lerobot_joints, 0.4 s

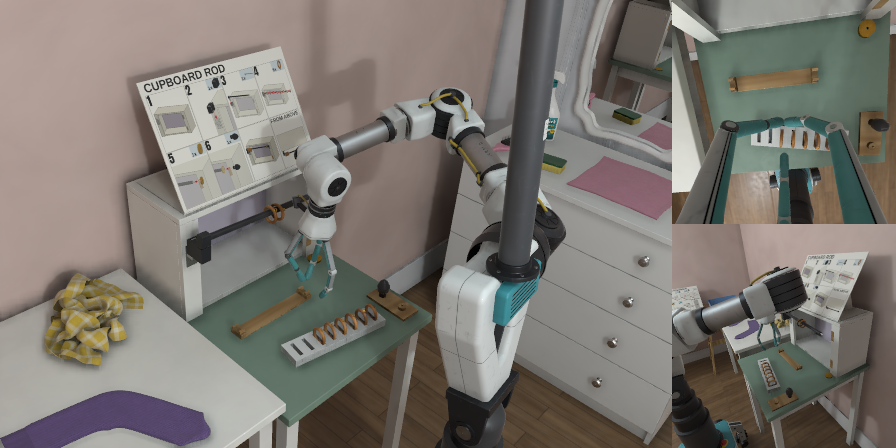R joints 116 35 -107 109 -86 77 25, 501 -60 155, 15 0 -99, -66 -74 -10, 36, tips 0 -7 199, 5 4 199, -52 31 200. Torso joints 265. Base. Camera -282 939 1133, 49 -68 -54, -79 -61 7
{"j1.pos": 115.7, "j2.pos": 35.0, "j3.pos": -107.4, "j4.pos": 109.4, "j5.pos": -85.7, "j6.pos": 76.6, "j7.pos": 24.6, "grip.pos": 21, "thumb_x.pos": 0.0, "thumb_y.pos": -6.8, "thumb_z.pos": 199.4, "index_x.pos": 5.3, "index_y.pos": 3.5, "index_z.pos": 199.5, "middle_x.pos": -52.1, "middle_y.pos": 30.6, "middle_z.pos": 199.5, "t1.pos": 264.7, "forward.pos": 0.0, "left.pos": 0.0, "turn_left.pos": 0.0}

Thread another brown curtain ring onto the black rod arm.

{"j1.pos": 108.3, "j2.pos": 31.4, "j3.pos": -110.4, "j4.pos": 108.7, "j5.pos": -85.5, "j6.pos": 73.5, "j7.pos": 30.1, "grip.pos": 21, "thumb_x.pos": 0.0, "thumb_y.pos": -6.3, "thumb_z.pos": 199.2, "index_x.pos": 5.1, "index_y.pos": 2.6, "index_z.pos": 199.6, "middle_x.pos": -52.5, "middle_y.pos": 30.9, "middle_z.pos": 199.4, "t1.pos": 263.9, "forward.pos": 0.1, "left.pos": 0.0, "turn_left.pos": 0.0}
